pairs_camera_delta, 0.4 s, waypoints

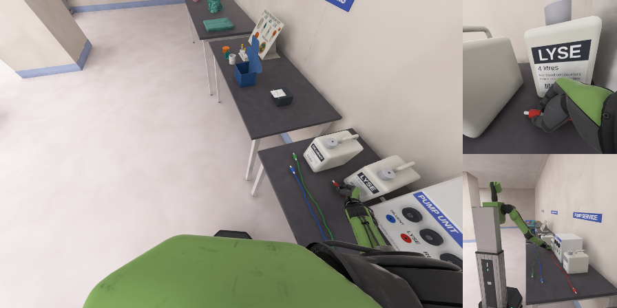R 554 170 803, -20 -16 97, 95 -26 15, 3, tips 17 34 124, 16 60 125, 7 44 68, -10 40 60. Base. Head 4 58. Camera 783, 0 -53 -85

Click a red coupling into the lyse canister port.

position x=+2 y=-14 z=-23 rotation rx=-0.4 ry=+0.1 rz=+0.2 grip=-3 thumb thumb_x=+0 thumb_y=+19 thumb_z=-8 index index_x=+3 index_y=-19 index_z=-7 middle middle_x=+0 middle_y=+0 middle_z=-5 ring ring_x=+0 ring_y=+2 ring_z=-4 | base forward=+0 left=+0 turn_left=+0.1
